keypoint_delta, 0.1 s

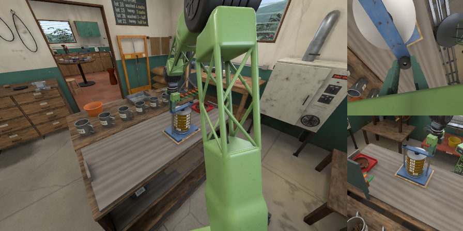R -8 429 723, 0 100 0, 47 0 -88, 27. Base. Head -10 33. Camera 681, 0 54 84, 100 0 0

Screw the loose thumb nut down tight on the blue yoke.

R501500500519500479481500521 B500500500
